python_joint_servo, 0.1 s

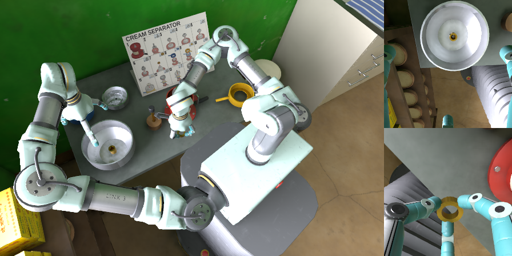R joints 100 10 -103 121 -114 90 -17, 347 13 98, 0 0 -100, 18 -98 0, 29, tips 0 -19 146, 20 12 146, -22 12 146. L joints 129 46 -116 93 -101 113 -70, 492 297 301, 0 0 -100, 27 -96 0, 142, tips 0 82 147, 72 -41 147, -71 -41 147. Torso joints 285. Base. Camera -47 325 1055, 35 -33 -88, -65 -76 3
right.servo_j([1.746, 0.178, -1.805, 2.107, -1.991, 1.562, -0.303])
right.gripper.move(0.029)
right.move_thumb(0.000, -0.019, 0.146)
right.move_index(0.020, 0.012, 0.146)
right.move_middle(-0.022, 0.012, 0.146)
left.servo_j([2.258, 0.798, -2.023, 1.620, -1.762, 1.973, -1.215])
left.gripper.move(0.142)
left.move_thumb(0.000, 0.082, 0.147)
left.move_index(0.072, -0.041, 0.147)
left.move_middle(-0.071, -0.041, 0.147)
torso.move(0.285)
base.move(0.000, 0.000, 0.000)

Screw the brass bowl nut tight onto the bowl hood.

right.servo_j([1.840, 0.193, -1.725, 2.100, -1.877, 1.619, -0.363])
right.gripper.move(0.014)
right.move_thumb(0.000, -0.007, 0.141)
right.move_index(0.005, 0.003, 0.139)
right.move_middle(-0.006, 0.004, 0.139)
left.move_index(0.071, -0.041, 0.147)
